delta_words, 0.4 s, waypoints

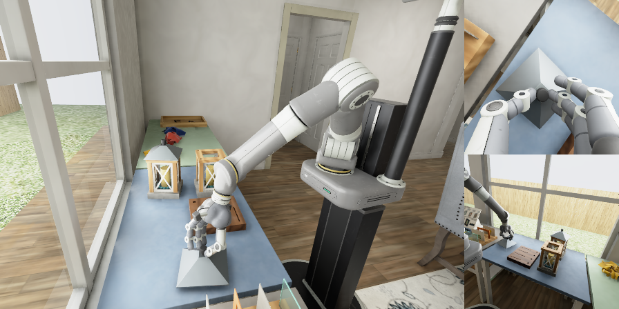R -59 570 593, -25 95 -17, -72 -7 69, 19, tips 0 -21 175, 30 32 178, 0 21 179, -30 32 178. Base. Camera 665, 2 36 93, 100 -6 0

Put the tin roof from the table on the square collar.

R up 33 close 15t500509497i500500500m500487496r500500500 B500500500
